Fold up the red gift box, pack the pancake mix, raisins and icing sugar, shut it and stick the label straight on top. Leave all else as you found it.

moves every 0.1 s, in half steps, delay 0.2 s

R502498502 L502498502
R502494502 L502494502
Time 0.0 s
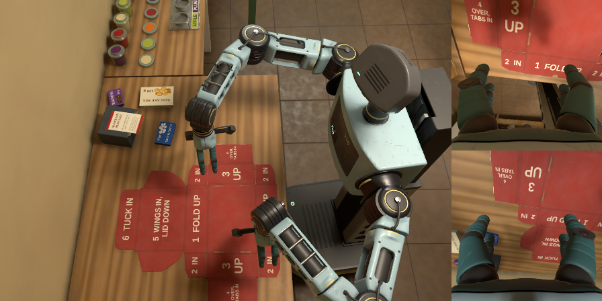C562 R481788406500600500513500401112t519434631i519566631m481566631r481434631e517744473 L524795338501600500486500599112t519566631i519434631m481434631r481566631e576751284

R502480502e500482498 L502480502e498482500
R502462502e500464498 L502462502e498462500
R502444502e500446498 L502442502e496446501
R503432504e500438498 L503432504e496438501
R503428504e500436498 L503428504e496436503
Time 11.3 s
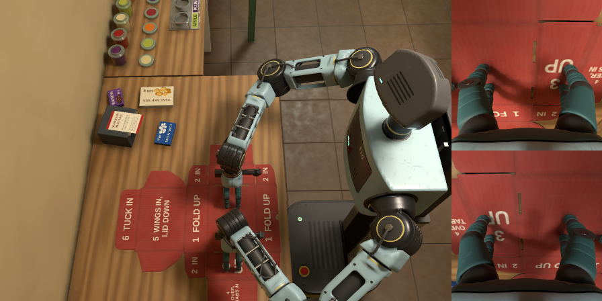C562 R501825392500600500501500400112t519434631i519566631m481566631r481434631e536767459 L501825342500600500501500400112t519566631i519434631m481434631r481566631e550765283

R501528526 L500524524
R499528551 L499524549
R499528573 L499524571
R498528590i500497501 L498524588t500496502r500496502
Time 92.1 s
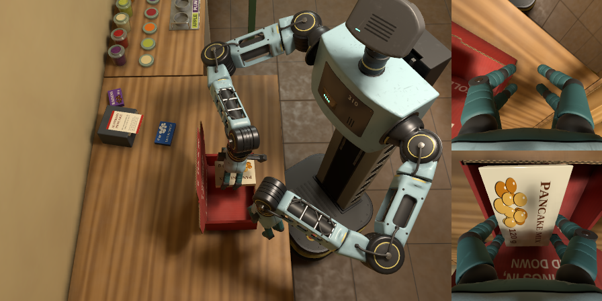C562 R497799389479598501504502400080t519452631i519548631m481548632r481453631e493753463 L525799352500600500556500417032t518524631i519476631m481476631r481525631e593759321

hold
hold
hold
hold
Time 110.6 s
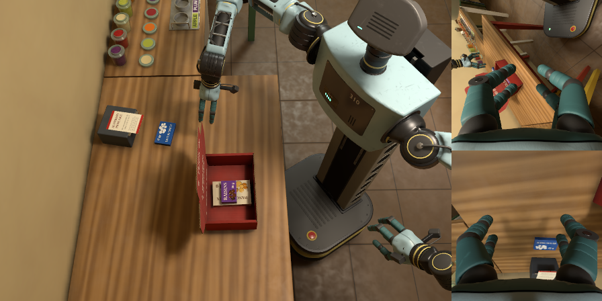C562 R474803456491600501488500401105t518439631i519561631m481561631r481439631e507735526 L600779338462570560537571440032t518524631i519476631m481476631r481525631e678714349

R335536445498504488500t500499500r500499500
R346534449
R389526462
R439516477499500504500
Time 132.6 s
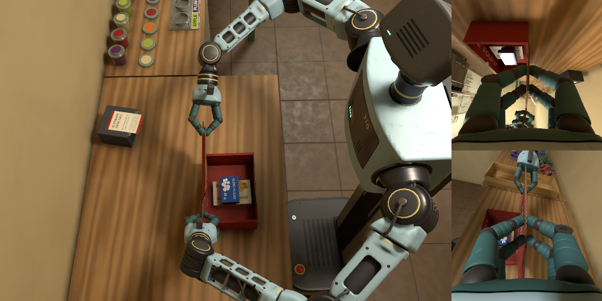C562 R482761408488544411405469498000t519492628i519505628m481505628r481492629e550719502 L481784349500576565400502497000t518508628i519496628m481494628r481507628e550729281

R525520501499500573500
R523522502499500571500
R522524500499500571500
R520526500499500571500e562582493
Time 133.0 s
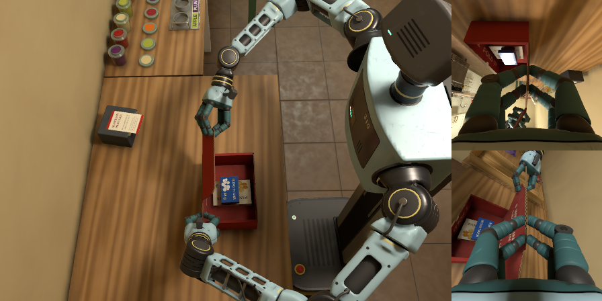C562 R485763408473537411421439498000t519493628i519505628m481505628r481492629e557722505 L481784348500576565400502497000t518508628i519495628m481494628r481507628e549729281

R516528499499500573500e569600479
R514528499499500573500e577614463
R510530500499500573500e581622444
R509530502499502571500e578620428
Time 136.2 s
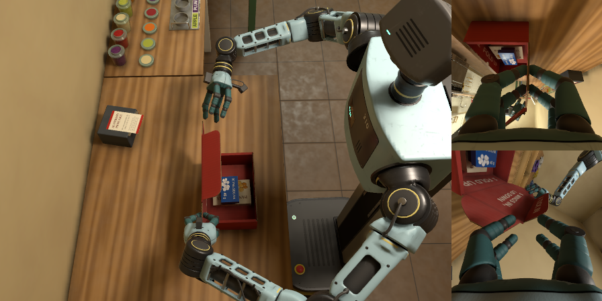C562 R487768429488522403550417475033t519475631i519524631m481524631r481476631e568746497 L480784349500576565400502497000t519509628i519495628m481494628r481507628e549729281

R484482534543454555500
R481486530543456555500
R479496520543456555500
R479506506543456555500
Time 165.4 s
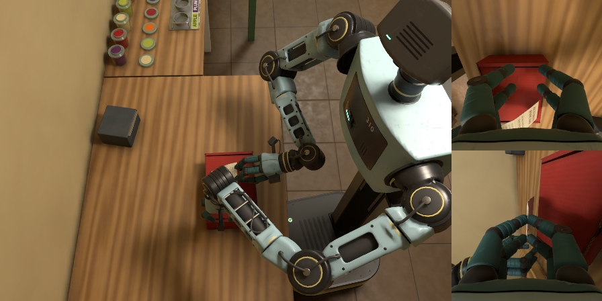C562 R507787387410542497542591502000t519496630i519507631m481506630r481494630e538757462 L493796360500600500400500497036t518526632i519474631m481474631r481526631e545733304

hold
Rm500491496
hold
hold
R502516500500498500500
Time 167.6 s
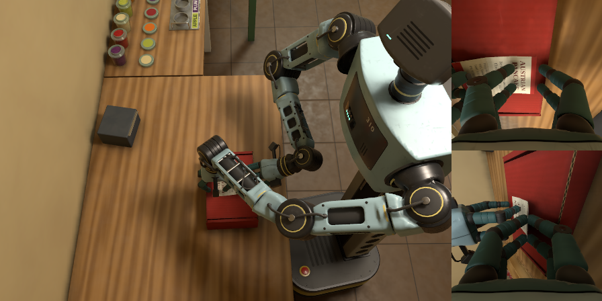C562 R511803388420560497560580503000t519496631i519507631m481506631r481494630e541759464 L489807387500600500400500496036t518526632i519474631m481474631r481526631e541736334

Lr500499500
hold
R500496500t500504498i500492497m500495498r500504498
R498492498t500501500i500499500m500500501r500500501 Lm500500501
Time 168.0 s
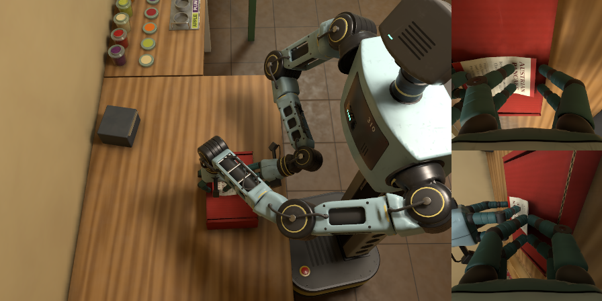C562 R511803388420560497560580503000t519496631i519507630m481506631r481494630e541759464 L489807387500600501400500496036t518526631i519474631m481474631r481526631e541736334

R496488499t500499500i500501500m500501500r500499500 Li500501501
R498488500t500498500i500502500m500502500r500498500 Lt500500501
R504490501t500496500i500504499m500504499r500496499
R510492500t500499500i500499499m500500499r500500499 Lr500499501
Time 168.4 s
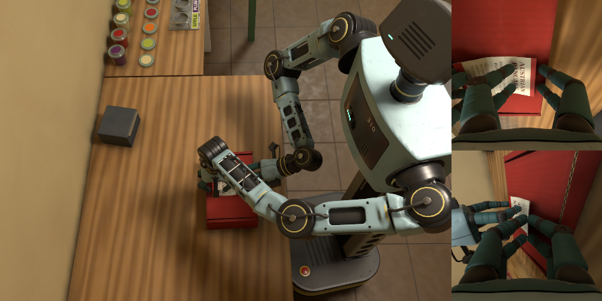C562 R511802388420560497560580503000t519495631i519509631m481508632r481493631e541759464 L489807387500600501400500496036t518526631i519474631m481474631r481526631e541736334

R516494501t500490500i500507498m500508499r500492500
R518496501t500490500i500507498m500508500r500492501
R520496500i500507498 Lt501501500
R520498500
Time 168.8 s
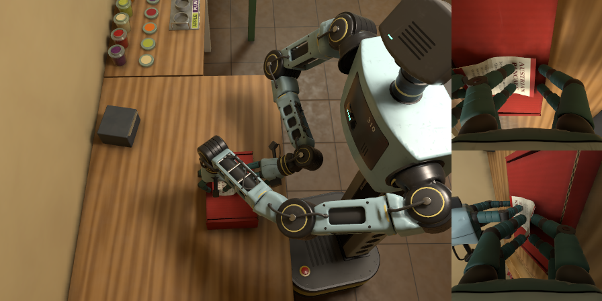C562 R512801388420560496560580503013t519488631i519517632m481513631r481488630e541759464 L489807387500600501400500496035t518525631i519474631m481474631r481526631e541736334

R521500502i500503499r500498500
R521500502 L504516497m500502500
R523500502i500500499r500499500 Lt500502501i500501500r500500501
R514500501i500497500 Lm500503500r500500501
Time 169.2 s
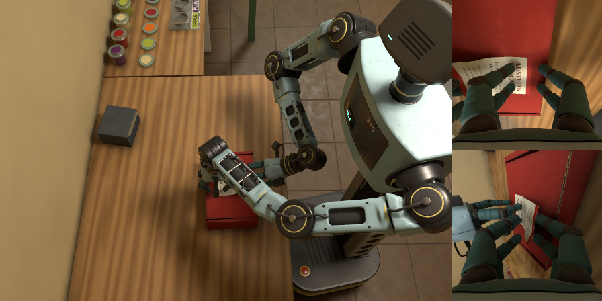C562 R514801388420560496560580503023t519482631i519522631m481518631r481483631e542759464 L489807388500600501400500495036t519525631i519473632m481472631r481525631e541736334

Ri500496501 Lm500503500r500500501
hold
Lm500504500
hold
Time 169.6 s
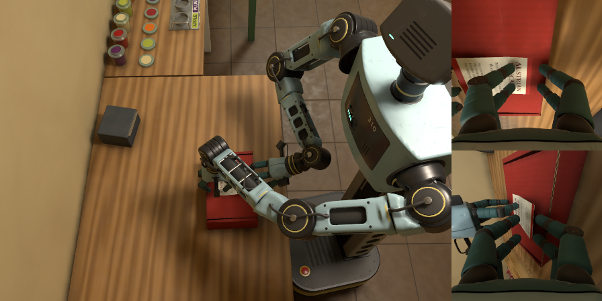C562 R517801388420560497560580503021t519482631i519520631m481518631r481482631e542760464 L489807388499600501400499495036t519526631i519474631m481472631r481526631e541736334

Li500501499
hold
Lm500505500
R496502501 Li500499500
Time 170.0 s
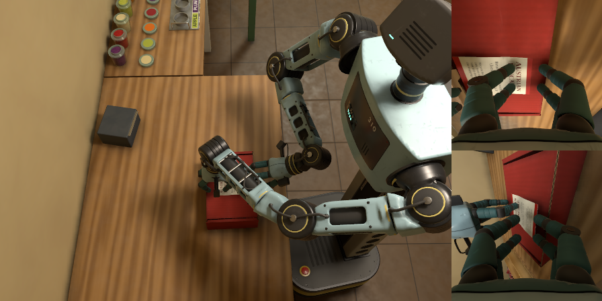C562 R517801388420560497560580503020t519482631i519518631m481518631r481482631e542760464 L489807388499600501400499495035t519526631i519475631m481473631r481526631e541736334

R494502501
hold
Lt499502500m500506499
hold
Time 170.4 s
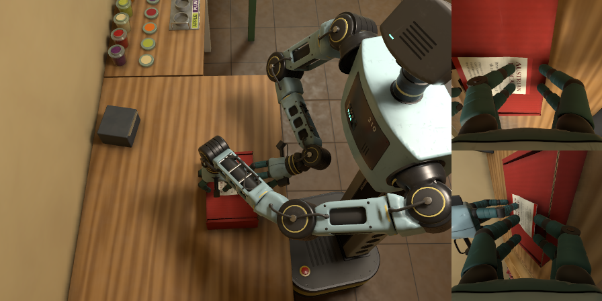C562 R517801388420560497560580503020t519482631i519518631m481518631r481482631e542760464 L489807388499600501400499495035t519526631i519474631m481473631r481526631e541736333

hold
hold
hold
R527496534498500502500 L502498498
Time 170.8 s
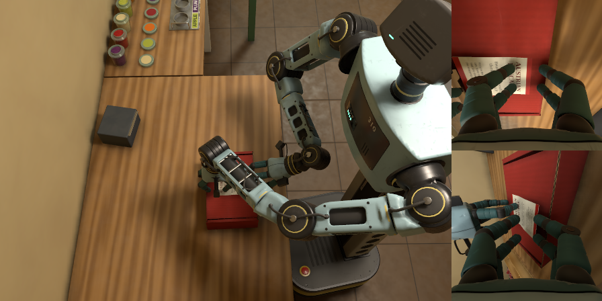C562 R516801388420560497560580503020t519482631i519518631m481518631r481482631e542760464 L489807388499600501400499495036t518526631i519474631m481475631r481526631e541736333

R550492570499500506500 L506482499m500503500
R550488613500500510500 L524480500m500501500
R534484640500500512500e520442620 L543484502t501500500m500497500
R519482655499500516500e521418634 L545506500t501499500
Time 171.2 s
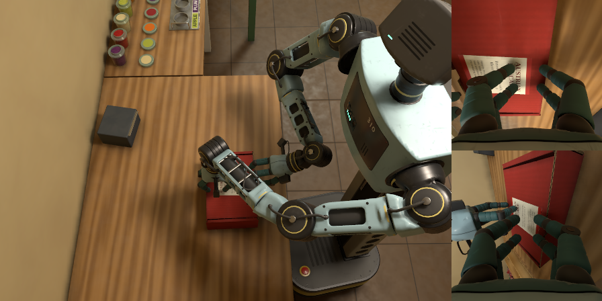C562 R519801392420559496559581503020t519482631i519518631m481518631r481482631e543759467 L489807387499600501400499495037t518527631i519474631m481478631r481526631e541736333

R510484661499500516500 L530524498m500497500r500500499
R504484662 L512528498t500499500
R500484655501502508500
R502488611 L504498497
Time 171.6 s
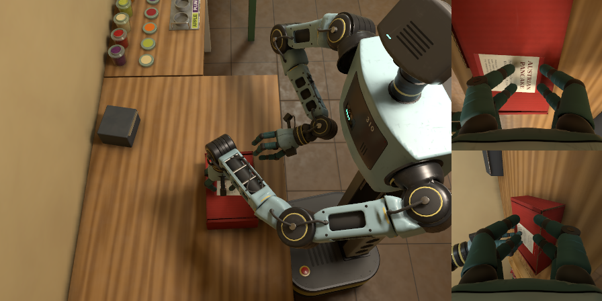C562 R523798419415552495552585502020t519482631i519518631m481518631r481482631e549744493 L494807388500600500400500495037t519527631i519474631m481475631r481526631e542738329

R502494563 L508482499
L524478500t500499500
R501498504 L540484499
R504498499 L540508497e505506481
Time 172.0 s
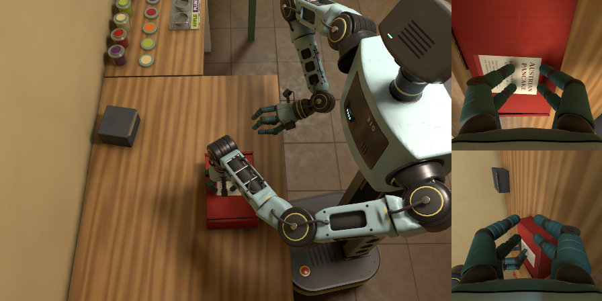C562 R522796436414550496550586502020t519482631i519518631m481518631r481482631e554732503 L495806388500600500400500495036t519527631i519474631m481474631r481526631e542737328

L528526497
L512528500
hold
L504496499
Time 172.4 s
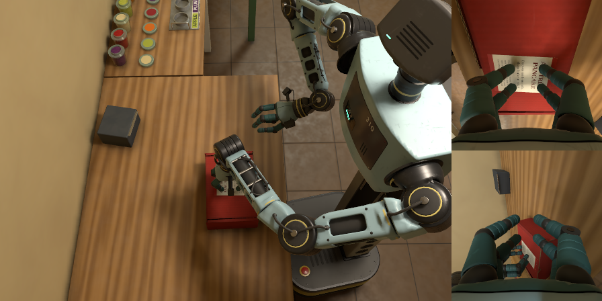C562 R523796436414550496550587502020t519482631i519518631m481518631r481482631e554732503 L500807388500600500400500495036t519526631i519474631m481474631r481526631e543739326

L506480501r500500501
L524478500
L541484501
L542508498
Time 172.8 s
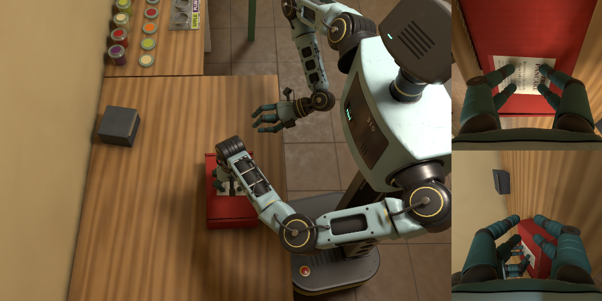C562 R522796436414550496550587502020t519482631i519518631m481518631r481482631e554732503 L500807388499600500400499495036t519526631i519474631m481474631r481526631e543738325

L528526499
L512528498
hold
L504498499
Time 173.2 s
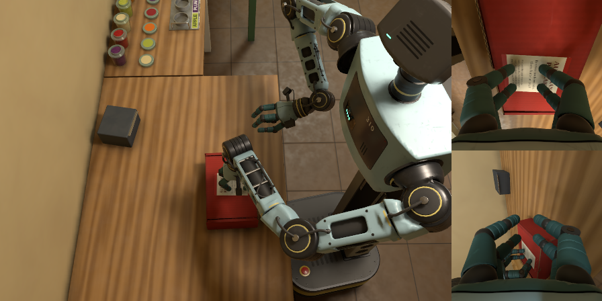C562 R523796436414550496550587502020t519482631i519518631m481518631r481482631e554732503 L506807388500600500400500495036t519526631i519474631m481474631r481526631e544740323

L503476495
L503444481
L504418457
L505422420
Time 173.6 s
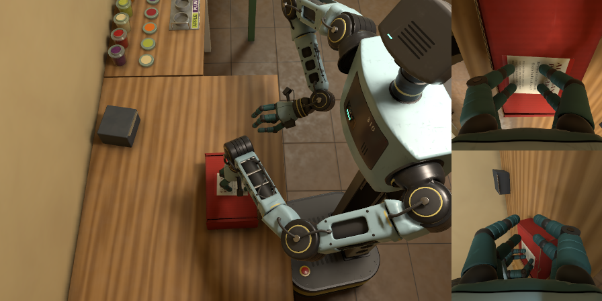C562 R522796436414550496550587502020t519482631i519518631m481518631r481482631e554732503 L506807388499600500400499495036t519526631i519474631m481474631r481526631e544740322

L508442389
L506460369
L506470360
L506472358
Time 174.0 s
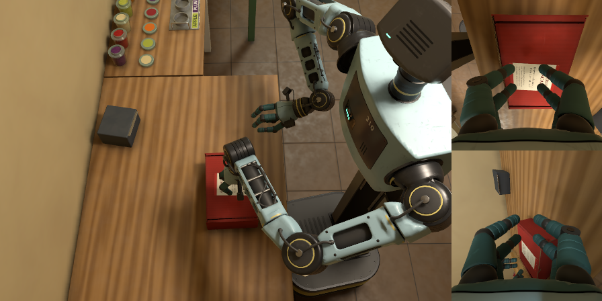C562 R523796436414550496550587502020t519482631i519518631m481518631r481482631e554732503 L506795376499600500400499496036t519526631i519474631m481474631r481526631e545735307

L508474356
L508472356
L507474362
L506480401
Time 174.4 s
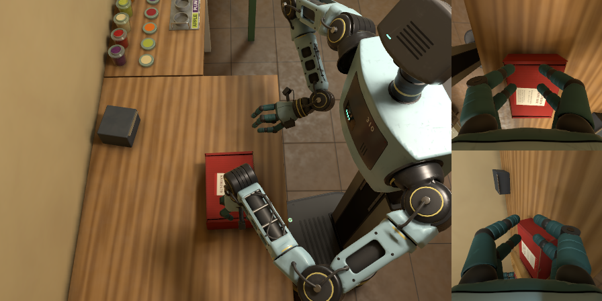C562 R522796436414550496550587502020t519482631i519518631m481518631r481482631e554732503 L507790354499600500400499496036t519526631i519474631m481474631r481526631e554732290

L504490444
L502496479
hold
hold
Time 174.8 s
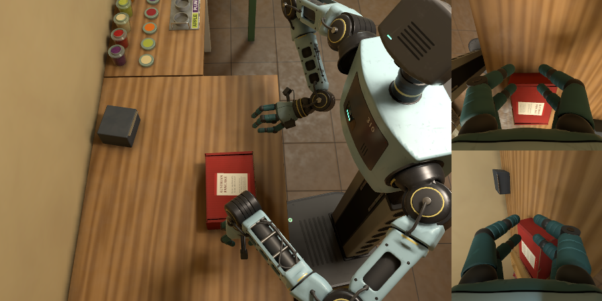C562 R523796436414550496550587502020t519482631i519518631m481518631r481482631e554732503 L507787338499600500400499496036t519526631i519474631m481474631r481526631e560729282

hold
hold
hold
R506498499
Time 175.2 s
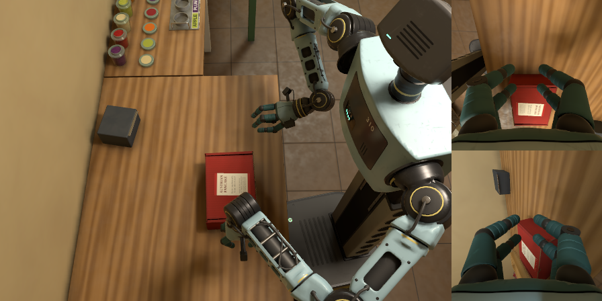C562 R522796436414550496550587502020t519482631i519518631m481518631r481482631e554732503 L507787338500600500400500496036t519526631i519474631m481474631r481526631e560729282

hold
hold
hold
hold
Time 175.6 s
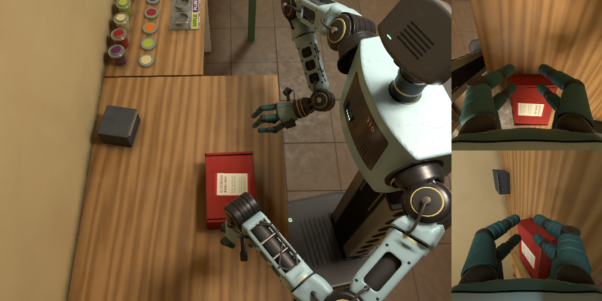C562 R523796436414550496550587502020t519482631i519518631m481518631r481482631e554732503 L507787338500600500400500496036t519526631i519474631m481474631r481526631e560729282

R500500508t500494500i500506500m500506500r500494500 L507494493t500506500i500494500m500494500r500505500
R495500519r500493500 L510490486r500506500
R493498530t500489500i500511500m500511500r500489500 L512486479t500510500i500490500m500490500r500510500
R494498532t500495500i500505500m500505500r500494500 L512484479t500505500i500495500m500494500r500506500
R494498534t500489500i500512500m500512500r500488500 L512484477t500510500i500489500m500489500r500511500
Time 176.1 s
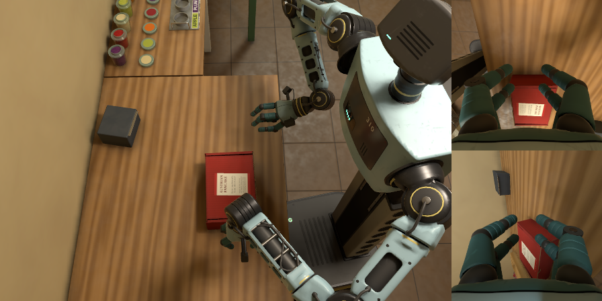C562 R522796439414550496550587502033t519475631i519524631m481524631r481476631e555730505 L508786337500600500400500496048t519532631i519468631m481469631r481532631e561728281

R494500534t500495500i500506500m500506500r500494500 L512484479t500505500i500494500m500494500r500506500
R494500534t500487500i500513500m500513500r500487500 L514484477t500511500i500488500m500488500r500512500
R494500534t500495500i500505500m500505500r500495500 L514484479t500505500i500494500m500494500r500505500
R492500534t500487500i500514500m500514500r500486500 L512484477t500512500i500488500m500488500r500512500
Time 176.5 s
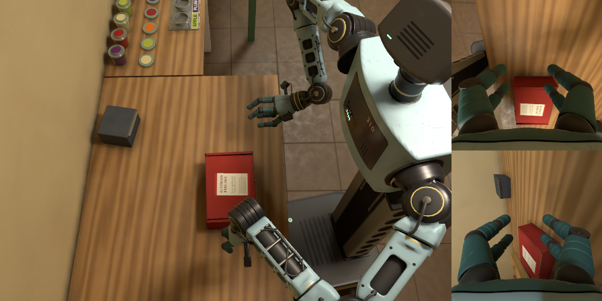C562 R521796444414550496550587502053t519465631i519534631m481534631r481466631e557725507 L510784333499600500400499496066t519542631i519459631m481459631r481541631e563727278

R494498532 L512484479
R496498523 L509488484t500506500
hold
hold
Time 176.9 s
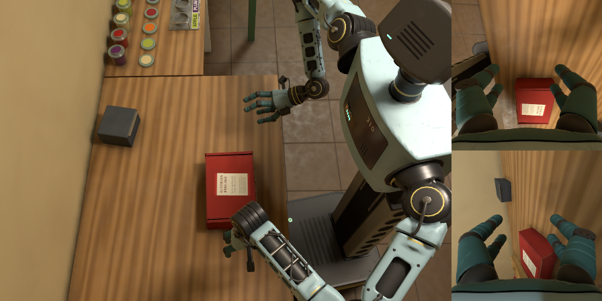C562 R519796449414550496550587502077t519453631i519547631m481547631r481453631e559720510 L511781330499600500400499496088t519553631i519448631m481448631r481552632e566726276

R500500502
hold
hold
hold
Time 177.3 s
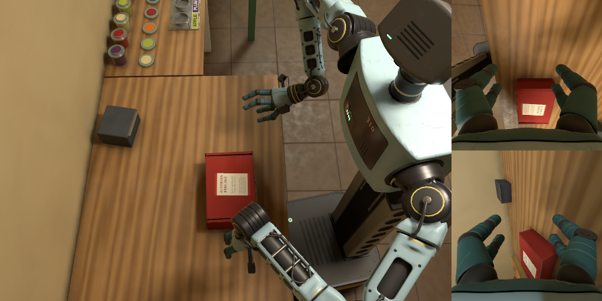C562 R519796450414550496550587502079t519453631i519548631m481548631r481452631e559719510 L511781330500600500400500496089t519553631i519447631m481448631r481553631e566725275

hold
hold
hold
hold
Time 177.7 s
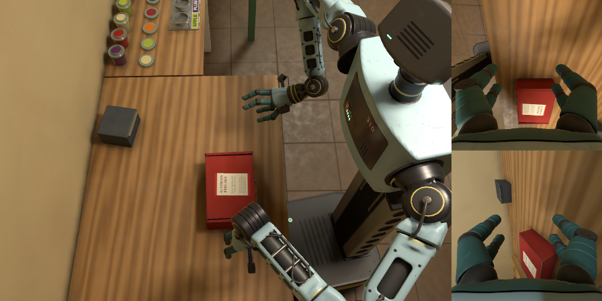C562 R519796450414550496550587502079t519453631i519548631m481548631r481452631e559719510 L511781330500600500400500496089t519553631i519447631m481447631r481553631e566725275

hold
hold
hold
hold
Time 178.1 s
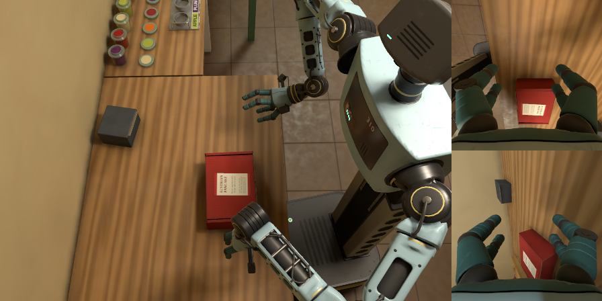C562 R519796450414550496550587502079t519453631i519548631m481548631r481452631e559719510 L511781330500600500400500496089t519553631i519447631m481447631r481553631e566725275

done
